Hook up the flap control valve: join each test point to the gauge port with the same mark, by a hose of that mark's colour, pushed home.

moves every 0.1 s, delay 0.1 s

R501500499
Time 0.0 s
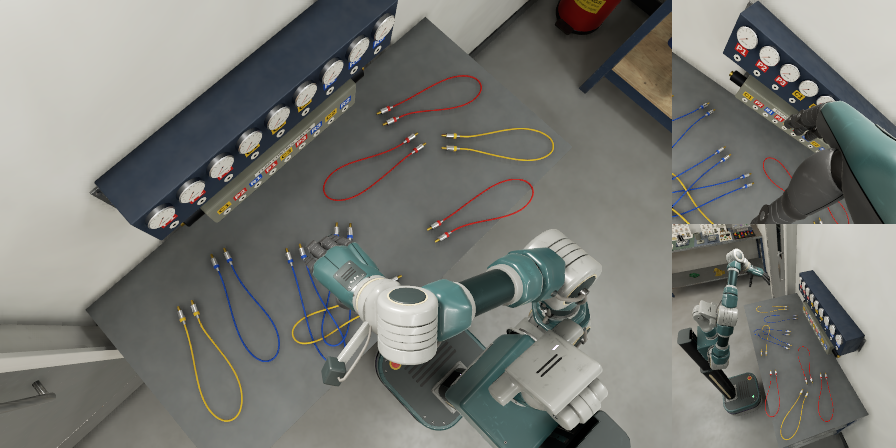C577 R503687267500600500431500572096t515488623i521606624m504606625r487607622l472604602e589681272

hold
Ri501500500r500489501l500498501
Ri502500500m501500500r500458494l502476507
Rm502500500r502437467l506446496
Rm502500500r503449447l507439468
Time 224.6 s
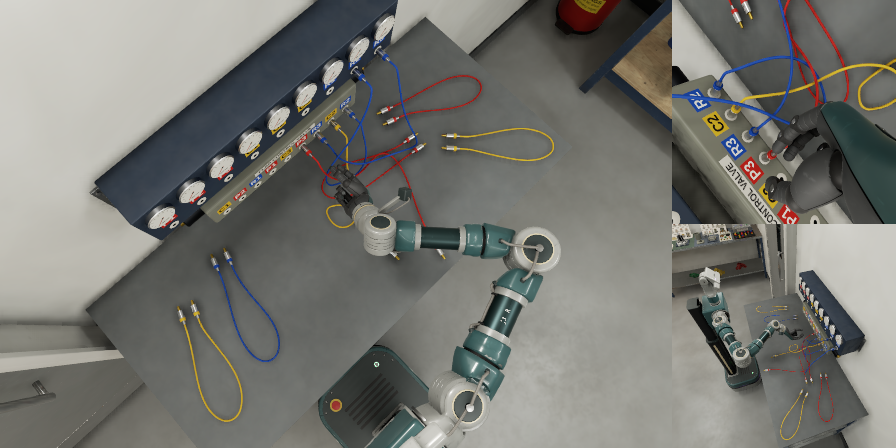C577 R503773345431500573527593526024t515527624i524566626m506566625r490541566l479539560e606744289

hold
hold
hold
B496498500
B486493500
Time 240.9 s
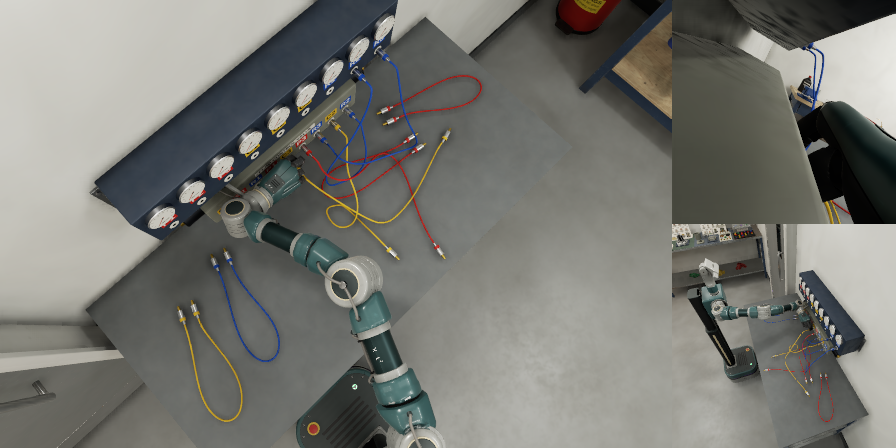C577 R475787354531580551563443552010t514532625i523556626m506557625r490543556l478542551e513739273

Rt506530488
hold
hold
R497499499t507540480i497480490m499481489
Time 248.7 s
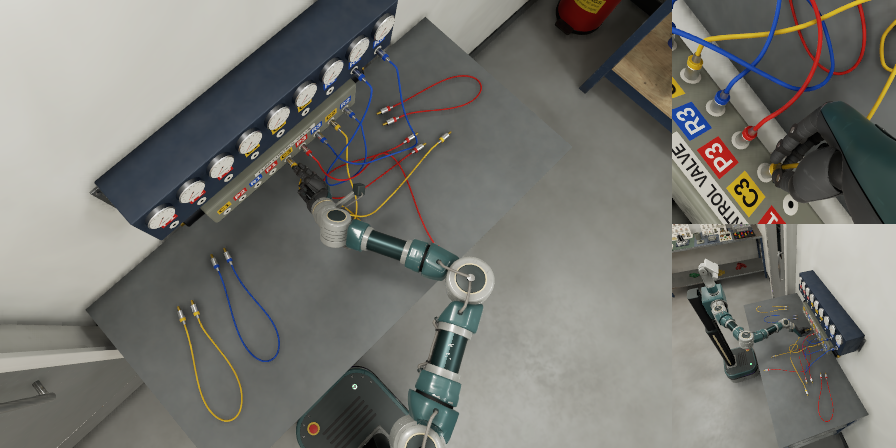C577 R479789352431500572527593526001t511538624i521555625m504553624r490540566l478539559e574749273

Rm499505504
Rm499506504
Rt505499499i502502500m502503500
Rt506493499i503507500m502509499
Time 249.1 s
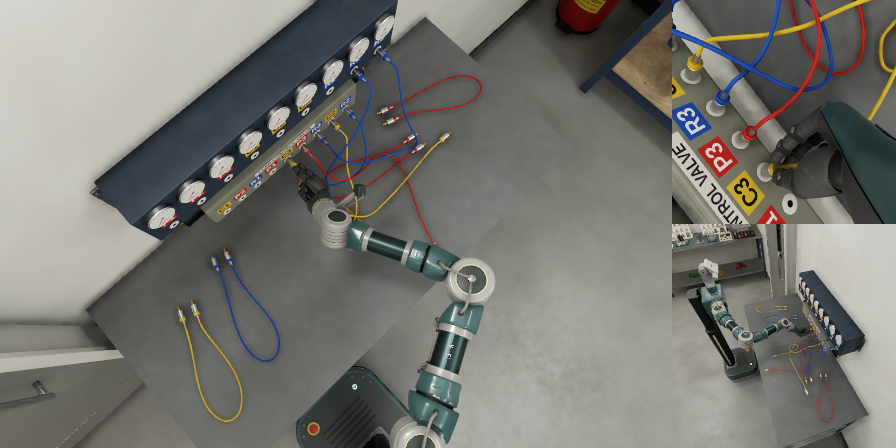C577 R479788351431500572527593526001t510538625i521555625m504554626r490540566l478539559e574749273

Rt506487499i502511500m502516499
Rm503516499
Rt500494500i500506500m502509500
Rt499499500m500500501
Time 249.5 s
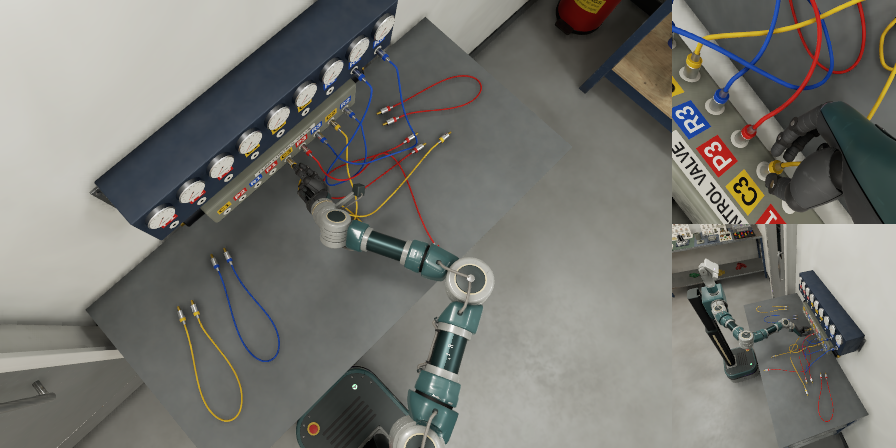C577 R478789352431500572527593526023t517528624i524564625m507568625r490540566l478539559e574749273

R501499498t498501500m499496501
R505498496
R511496493
R521489485
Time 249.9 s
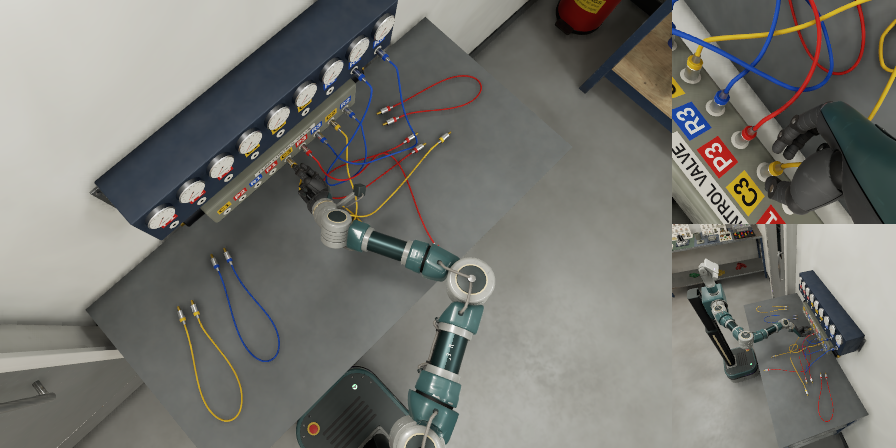C577 R479788351431500572527593526025t515527624i524566625m507567625r490540566l478539559e575749273

R528482478
R528474472
R523471471
R514472474
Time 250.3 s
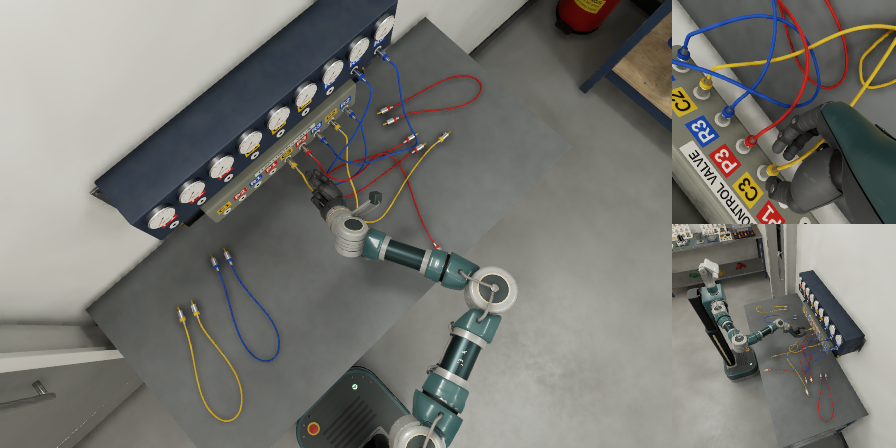C577 R489782344431500572527593526024t515527624i524566625m507567625r490540566l478539559e586748267

R508477480
R503486488
hold
R500499498
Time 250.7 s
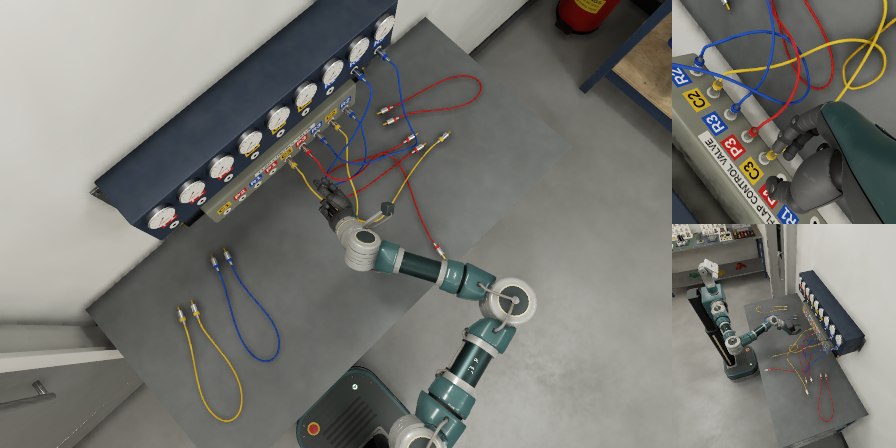C577 R494773336431500572527593526024t515527624i524566625m507567625r490540566l478539559e592747263

hold
hold
R500497498
R500491498e501490500
R500483498e500481500
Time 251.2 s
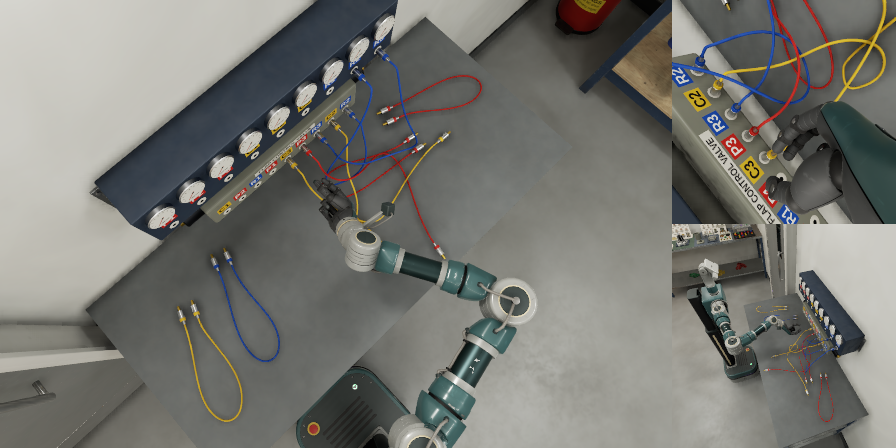C577 R494773336431500572527593526024t515527624i524566625m507567625r490540566l478539560e593747263

R500475498e500474500
R499471498e500474500
R500467499e500474500
R500470499e500475500
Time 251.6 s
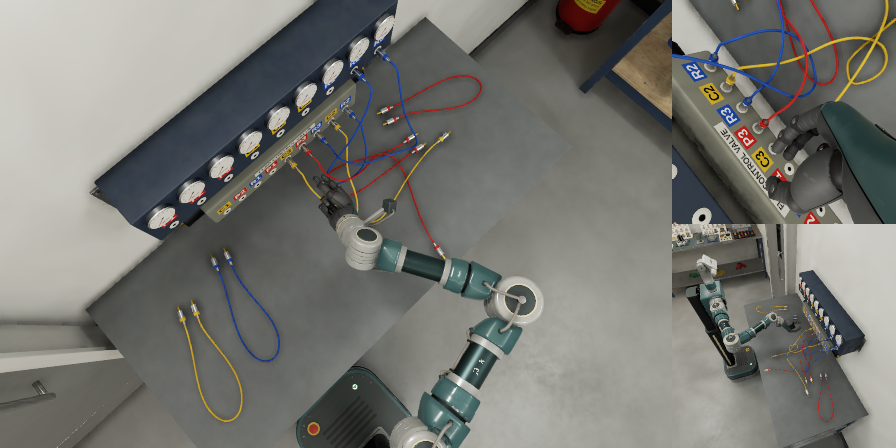C577 R494764336431500572527593526024t515527624i524566625m507567625r490540566l478539559e593738263

R500473498e501475499
R500478498e500476500
R500485498e500479500
R500494498
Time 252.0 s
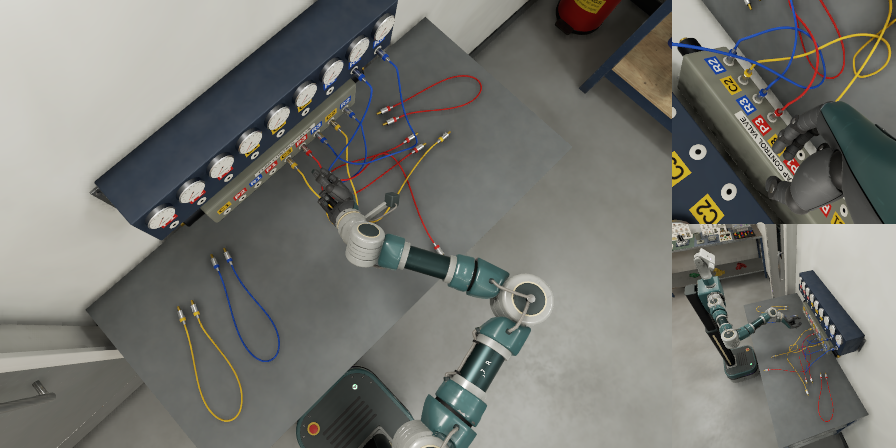C577 R494753336431500572527593526024t515527624i524566625m507567625r490540566l478539560e593728263

hold
hold
hold
hold
